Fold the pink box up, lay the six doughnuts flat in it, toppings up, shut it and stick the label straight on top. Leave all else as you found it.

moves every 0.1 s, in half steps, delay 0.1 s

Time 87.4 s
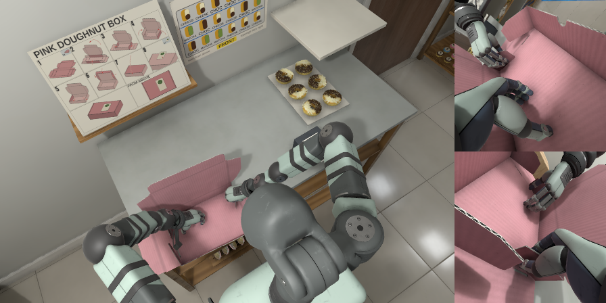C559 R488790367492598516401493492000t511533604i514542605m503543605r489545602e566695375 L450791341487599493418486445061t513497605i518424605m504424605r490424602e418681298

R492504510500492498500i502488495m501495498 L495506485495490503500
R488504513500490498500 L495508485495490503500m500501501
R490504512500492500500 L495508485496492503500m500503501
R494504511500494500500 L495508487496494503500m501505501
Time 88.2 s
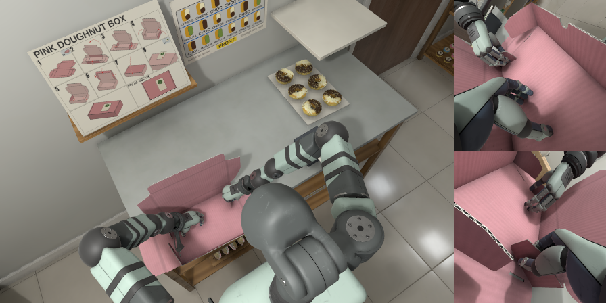C559 R485790368491599514402493482000t514535604i517544606m503543605r490542601e563694375 L450791339488599491424485437063t513497605i518424605m503419605r490424602e416680296

R501506506 L496496489t500503500i500496501m501506501r500496500
R501512506 L499458486t500507500i500493501m501499501r500493500
R503516504t499518491m501495497 L505418487t500510499i500492500m500490500r500491500e491434477
L509404484t500510498i500491498m500486499r500490500
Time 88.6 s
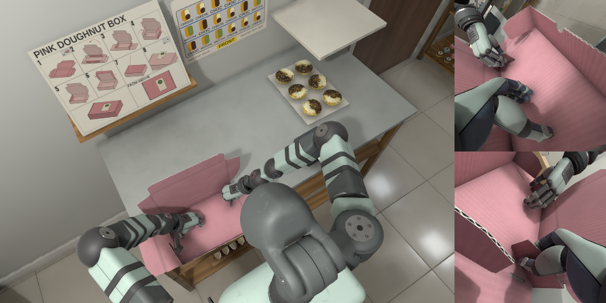C559 R484790369490598514402493483000t514535604i517544606m503543605r490541601e562694375 L449787337487599489424483437066t512500605i518420606m504425606r490420602e416676295

L499414476500502500500t500510497i500490497m499485497r500489498
L473444461502504498500t500511495i500489495m499487495r500489496
L452474445503506495500t498511495i500489494m500488494r500492495
Rt498517493i500485493r500498499 L437492431505508493500t498511494i500489493m500489493r500489493
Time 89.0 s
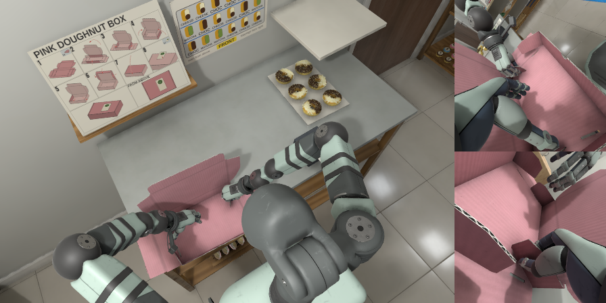C559 R485791369490598515402492483000t514535603i517544606m504543605r490541601e562695375 L447770331487599490423484438081t513513602i518408603m503407604r490407601e412662286

L427502425504510491500t500511492i500489492m500489492r500488492
L425506424505510493500t501511491i500489491m500489491r500492494e466506417
Ri502483492 L427504423505510493500t502507494r500493494e473508418
L427504423505510493500t501504496m500496497e480506424
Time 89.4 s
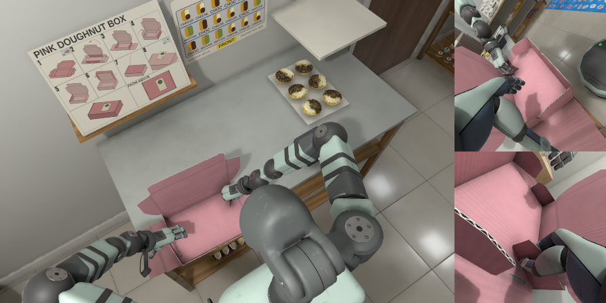C559 R484791368490598515402493483000t512535604i514544605m504543605r489541601e562695375 L432770316493600495418491443081t512527593i518394593m503393594r490394592e404661268

L427506425505510493500t500501498e486506433
Rt499518492i500486494 L428510427503508493500t500501499e489514447
L430520429503508493500r500499499e491518455
Ri500485493 L434536436505506493500
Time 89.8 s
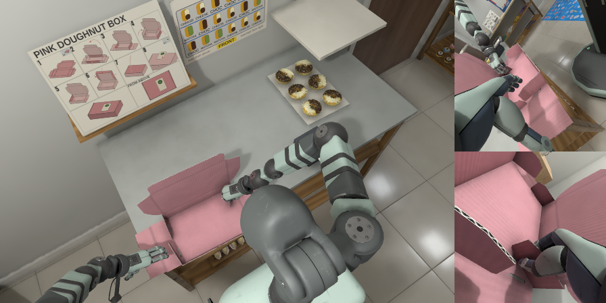C559 R484791369490598515402493483000t513534604i516544606m504543605r489541601e562695375 L416771299498600499414498449081t512531589i518390590m503389591r490390588e400663252

Ri502483492 L439552441504504491500
L444566448504500491500
Rt498518492i499487494 L450574455504500491500
L459580461504500491500
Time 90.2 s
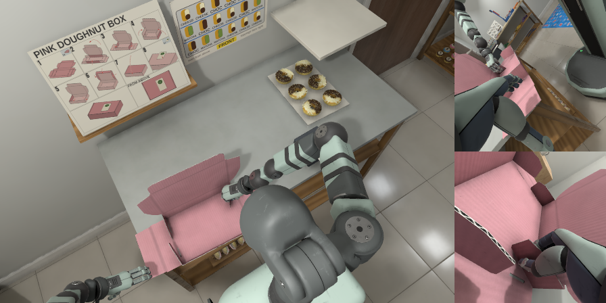C559 R484791369490598515402493483000t513534604i519544606m504542605r489541601e562695375 L400784285507600503413507451081t513532589i518390590m503389591r490389588e397679247

Ri497490496 L472582471507500492500
Ri495494497m499497499 L487584486507500492500
Ri495491496 L504578499505498493500
Ri497487494 L524558509
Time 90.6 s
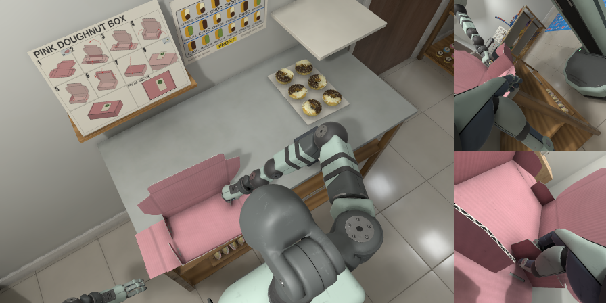C559 R484791369490598515402493483000t513534604i519544606m504542605r489540601e562695375 L395800280513599507413515453081t513532589i518390590m503389591r490389588e398696248

Ri498485494m501497499 L540530516502500498500
Rt498517493i499484493r501498499 L545504521502500500500
Ri500483492 L541482520503498504500
Rm500495498 L530458516507498505500
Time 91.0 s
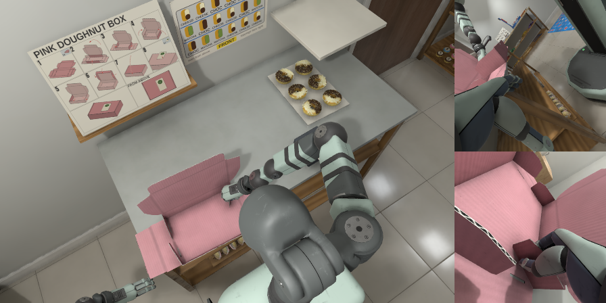C559 R484791369490598515402493483000t512535604i516545606m504543606r490541601e562695375 L403807284515598509414518452081t513532589i518390590m503389591r490389588e399701250

L524446509509498504500e489440476
L531446510509498504500e492444471
L536452517509500504500
Ri499485493m501497498r500499500 L536460525505500503500
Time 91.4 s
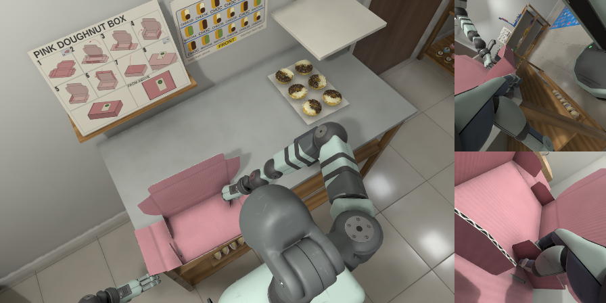C559 R484791369490598515402493483000t512534604i517544605m503542606r490541601e562695375 L408798286512598515414518452081t513532589i518390590m503389591r490389588e397691246

L526470535500500502500
Ri498486494 L502484551
Rt498519492i497490496r500498499 L480494563500500502500
Ri495492496 L471498565
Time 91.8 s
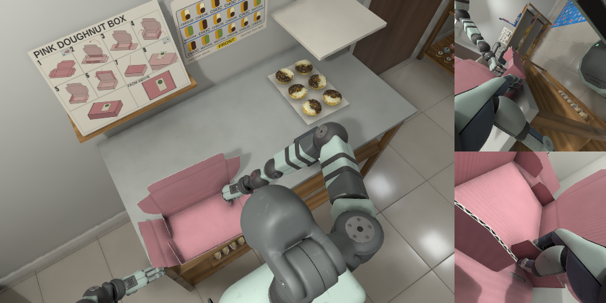C559 R485791369490598515402493483000t513533604i522543605m504542605r490541601e562695375 L412791294510598518414518452081t513532589i518390590m504390591r490389588e397686247

L470498563498500500500m499499499
Ri497487494 L472498563498500502500
Rt498517493i498484493m500495498r501497499 L477498556
L488498533
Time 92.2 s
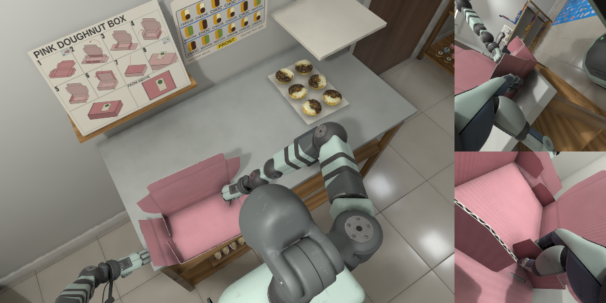C559 R484791369490598515402493483000t512535604i519545606m504543605r490541601e562695375 L405791309509598517414516452081t513532589i518390590m503389591r490389588e398689257

Ri496487495m500496498
Rt498519492i495490496m500498499r500498499
hold
Rt498519491i495488494 L500498502t500498502i500502502m500502502r500502502
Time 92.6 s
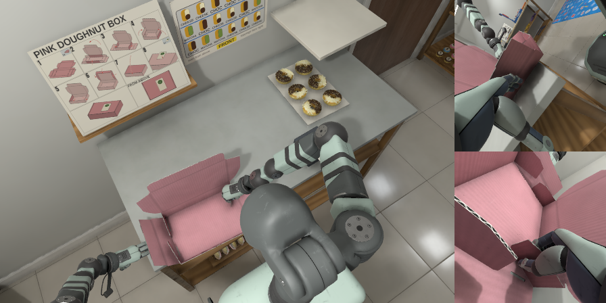C559 R485791369490598515402493483000t513533605i521543606m503542605r490540601e563695375 L404791313509598517414516452081t513532589i518390590m503389591r490389588e399691260

R506512499t499518492i497485493m500497498r501497498 L500498512498504498500t500494505i500506505m501506505r500506505
R506514501i499483492m500496498 L504496520495508497500t500491507i500509507m500509507r500509507
L510496516494504499500t500490508i500511508m500510508r500511508
Ri496486494r500498499 L514498509496502499500t500492505i500511507m500511507r500511507
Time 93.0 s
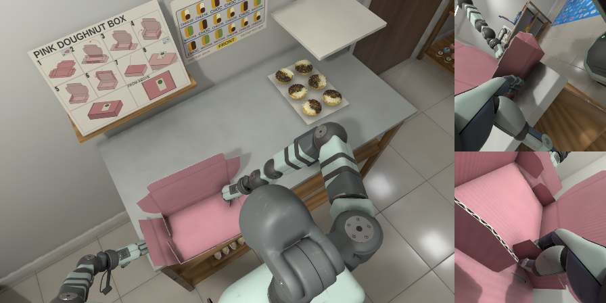C559 R484791369490598515402493483000t512534604i520544606m503543605r490540601e562695375 L404791315511598515412516455081t513526594i518395594m503395596r490394592e399692263

L514498507495502497500t500495503i500511507m500511507r500511507
Ri496489495m501498499 L514496507495500495500t500495502i500511506m500511505r500511505
L516496507497500495500t500495502i500511504m500511502r500511503
Ri494489494 L518496507497500495500t500494503i500511502m500511500r500511501
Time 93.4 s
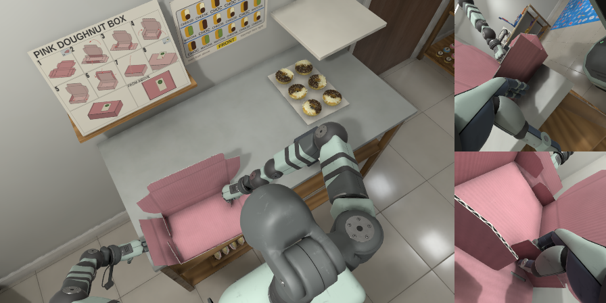C559 R485791369490598515402493483000t513533604i522543605m503542605r490540601e562695375 L406791317513599511412517455081t513518600i518408603m503409605r490408601e400692265

Ri496487494 L520494508497502495500t500493504i500509501m500510500r500510500
Ri498484493m500497499 L520492510499502494500t500492503i500509500m500510500r500510500
Rt501517493i501483492m500496498 L525488511501500494500t500491502i500509500m500510500r500511500
L529486512503500493500t500489501i500510500m500510500r500511500
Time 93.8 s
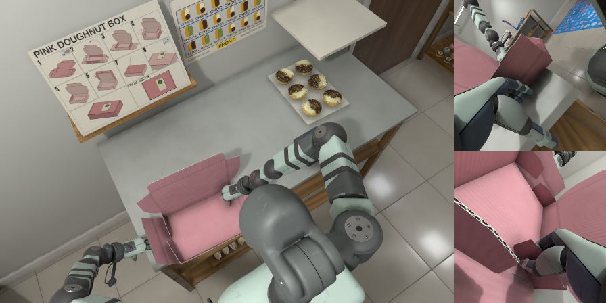C559 R484791369490598515402493483000t511535604i516545606m503543605r490541601e562695375 L410790318518598509413520455075t513510603i518422605m503424605r490422602e400692266

L532484516505500493500t500490500i500511500m500505500r500507500
Ri498485493 L530478514506500491500t500490499i500505500m500505500r500505500
L523468512508500482500t500490500i500504500m500504500r500504500
L516460509513500475500t500489500i500502500
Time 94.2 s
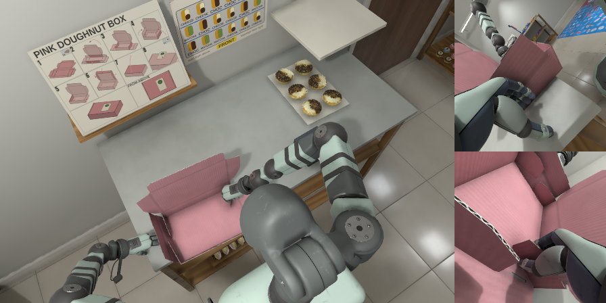C559 R484791369490598515402493483000t512534604i518544605m503542605r490540601e562695375 L417786321524596513414527456050t513497605i518434605m503434605r490433602e400691266

Ri500484493 L518462508516500470500t500494500i500505500m500502500
L522470510516500470500t501483498i500511498m500505499
L529484512516500470500t502470492i500517496m500508498
L534496515515500472500t500501500i500496500m500497500
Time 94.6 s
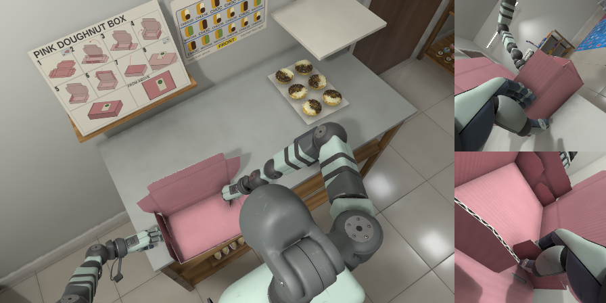C559 R484791369490598515402493483000t512534604i520544606m503542605r490540601e562695375 L422778324546586524424552461026t513480604i518443604m503441604r490436602e400701260

Ri496486493m500497499 L534504515510500480500m500492502
L534506515508500488500m500490502
Rt500519492i496487494m500498499 L531508514503500495500m500493501
L529508512i500495501m500494501
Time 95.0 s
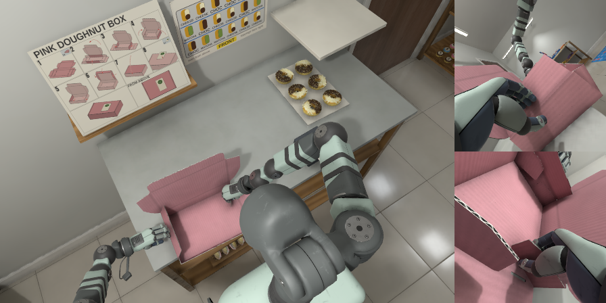C559 R485791369490598515402493483000t513532605i522542605m503541605r490540601e562695375 L428778327557577530432564465031t513483604i518441604m504438605r490436602e402708260

L525508513497500507500i500494501
Rt501519492i497485493 L520510510492500512500
L515510505490500519500i500496501m500502500
L511508502490500520500m500503499e492462512
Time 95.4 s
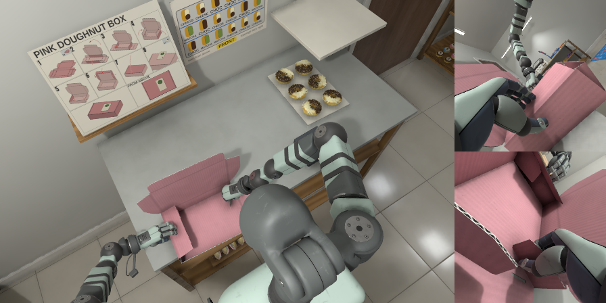C559 R484791369490598515402493483000t512534604i518544606m503542605r490540601e562695375 L433780330554579528430561463039t513485604i518435605m504432606r490436602e402706263

L509506502490500520500i500501500m500504500
Ri501484492m501497499r501497499 L507508503488500521500
L507508503486500523500i500502499m500503500
L505508503487500525500
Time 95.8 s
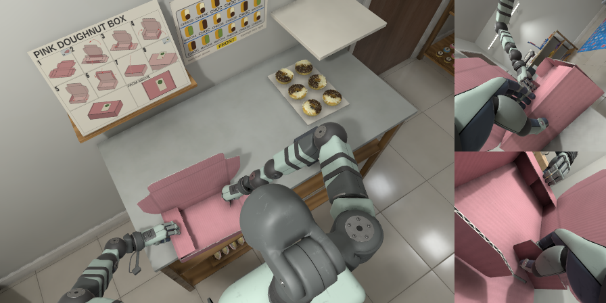C559 R484791369490598515402493483000t511534604i516544605m503543605r490540601e562695375 L434781330542588522422547459038t513485604i518435606m503435605r490436602e401698266

L504510501485500528500i500501500
L504514499485500526500m500502501
L502516498489500517500
hold
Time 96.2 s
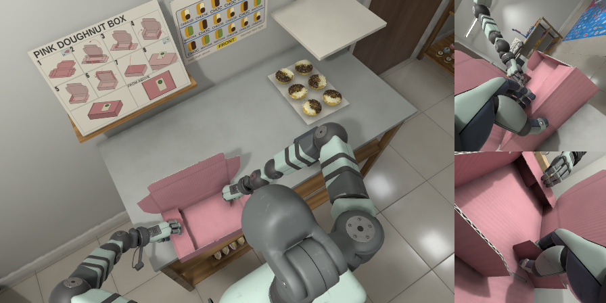C559 R485791369490598515402493483000t511534604i517543605m503543606r490540602e562695375 L434781330525596514414528456037t513485604i518436605m503436603r490436602e401688270

Lm500501503
hold
hold
L500500500500500500500m499500503
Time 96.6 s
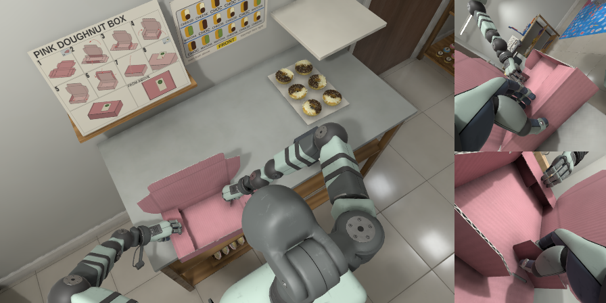C559 R485791369490598515402493483000t511534604i517543605m503543606r490540602e562695375 L434781331523597513414526457037t513485604i518436605m504437604r490436602e401687271

Lm499500504
L500504502
hold
Rt503518493m500497498 Lm500499501
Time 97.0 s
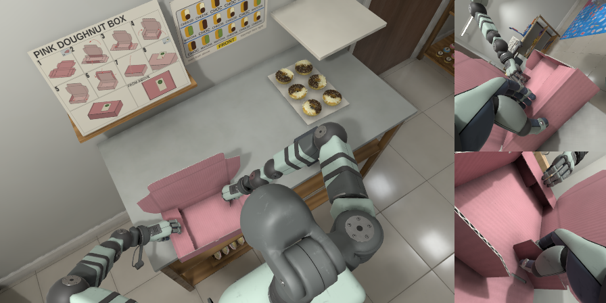C559 R484791369490598515402493483000t511534604i517544605m503542606r490540601e562695375 L434781331523596514414527457036t513486604i518436605m503437606r490436602e401687270

L502500500500500500500
hold
Lm500499500
Lm500499499
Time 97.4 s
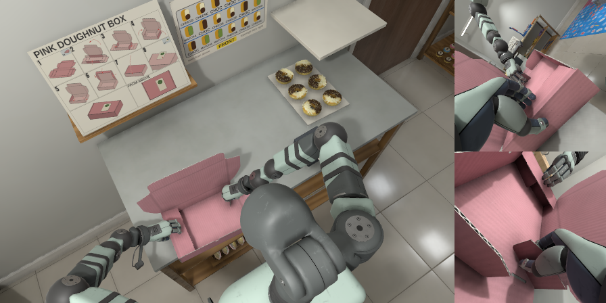C559 R484791369490598515402493483000t512534604i517543605m503542605r490540601e562695375 L434781331523596514414527457037t513486604i518436605m503437607r490436602e401687270

L502498500
Lm501499499
hold
hold
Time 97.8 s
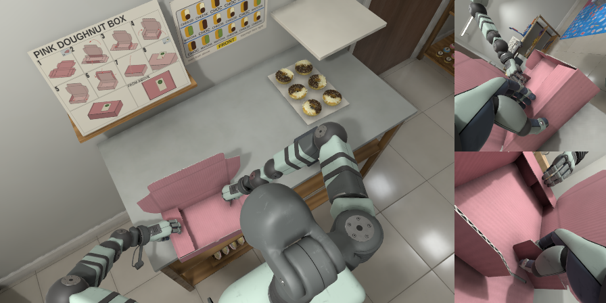C559 R484791369490598515402493483000t512534604i517543605m503542605r490540601e562695375 L434780331523596514414527457037t513486604i518436605m503436606r490436602e401687270

hold
Lt500503500i500496500m500497500r500496500
Lt500505500i500494500m500494499r500494500
Li500495500m500494499
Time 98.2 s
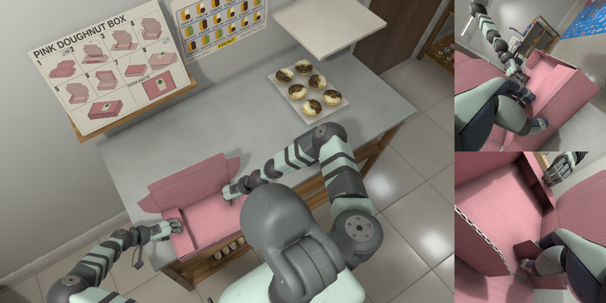C559 R484791369490598515402493483000t512534604i517543605m503542605r490540601e562695375 L434780331523596514414527457040t513487604i518434605m504434605r490434602e401687270

Lm500495500
Lm500499500
Lm500501501
L500504498499500496500
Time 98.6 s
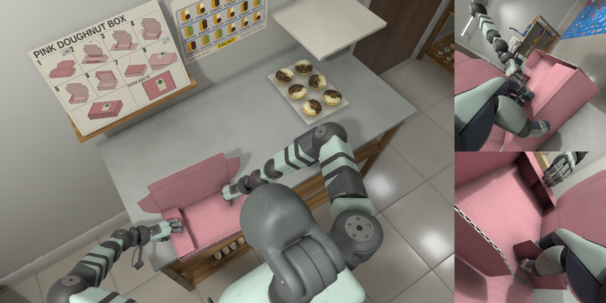C559 R484791369490598515402493483000t512534604i517543605m503542605r490540601e562695375 L434780331523596514414527457048t513490604i518431605m504429605r490430602e401687270

L499514496501498487500m500502500
L499516494508498480500
L497504495513500475500
L495496495512500479500m500502500
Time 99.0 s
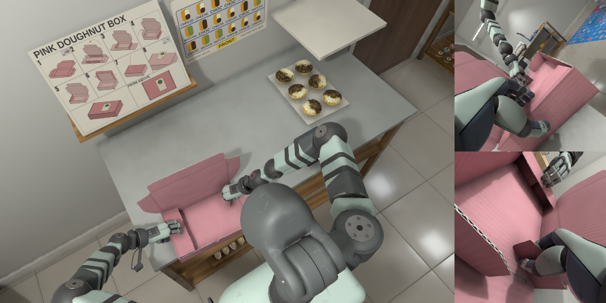C559 R485791369490598515402493483000t512534604i517543605m503542605r490540601e562695375 L434782330534592517418538458048t513490604i518430605m504430605r490430602e401692269

hold
L502500500502500498500
hold
hold
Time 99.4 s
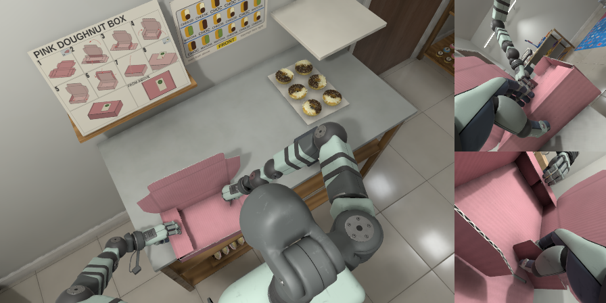C559 R485791369490598515402493483000t512534604i517543605m503542605r490540601e562695375 L434782330541589521421546460047t513490604i518430605m504431605r490430602e401697266

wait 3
L502500502m499501501
Rt504517493m501498499r500497498
hold
hold
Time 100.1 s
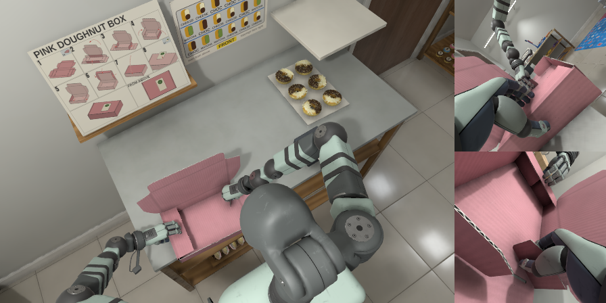C559 R484791369490598515402493483000t512534604i517543605m503542605r490540601e562695375 L434782330541589521421546460047t513490604i518430605m503431606r490430602e401697266

hold
R502500500500500500500 Lm500500499
hold
hold
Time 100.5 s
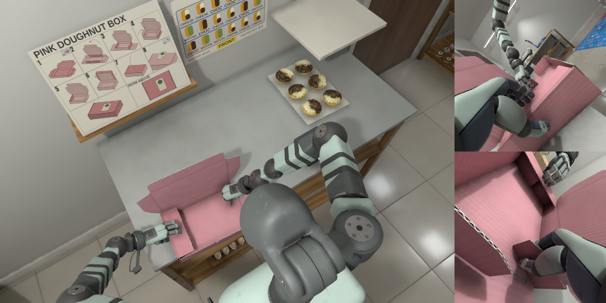C559 R484791369490598515402493483000t512534604i517543605m504543605r490540601e562695375 L434782330541589521421546459047t513490604i518430605m503431605r490430602e401697266

hold
R502498498 Lm501501500
hold
hold
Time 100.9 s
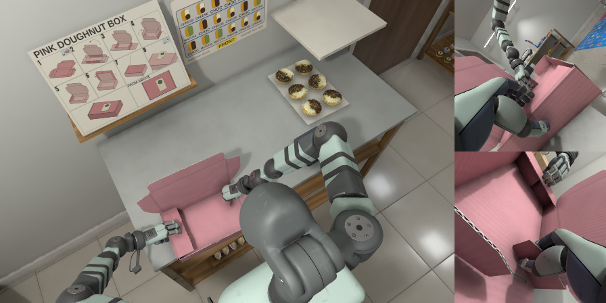C559 R484791369490598515402493483000t512534604i517543605m504543605r490540601e562695375 L434782330541589521421546459047t513490604i518430605m504431605r490430602e401697266

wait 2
Rt501510497i500491497m500499500r500499499
Rt500501500i500499500m500499500r500499500
R502500500t500499500i500500499m500501500r500501500
Ri500500499 L502500498
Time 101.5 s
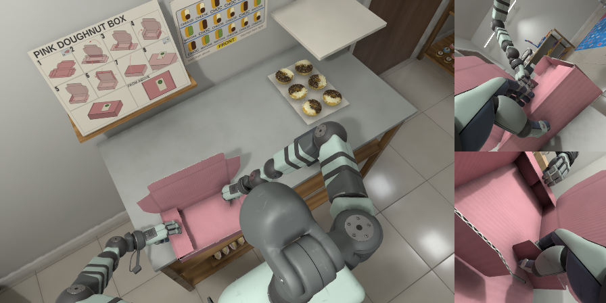C559 R484791369490598515402493483000t512532605i517545606m504543606r489540601e562694375 L434782330541589521421546459047t513490604i518430605m504431605r490430602e401697266

Rt500500499i500501499m500502499r500501500
Rt500499500m500502500r500502500
Rt500496500i499505500m500505500r500505500 Lm500501501
Rt500491500i500509500m500509500r500507500
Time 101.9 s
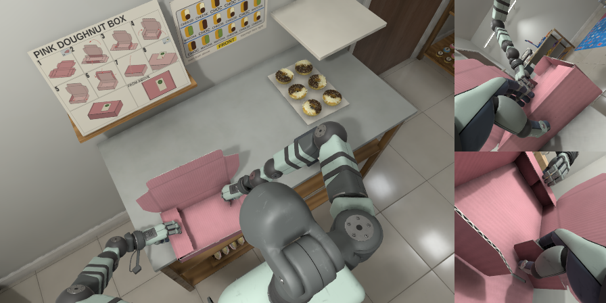C559 R485791369490598515402493483004t512530605i517547605m504546605r490543601e562695375 L434782330541589521421546459047t513490604i518430605m504430605r490430602e401697266

Rt501490500i500511500m500511500r500510500
Rt500489500i501511500m500512500r500512501
Rt500487499i501511500m500512500r500515501
Rt500484499i501511500m500511500r500516501
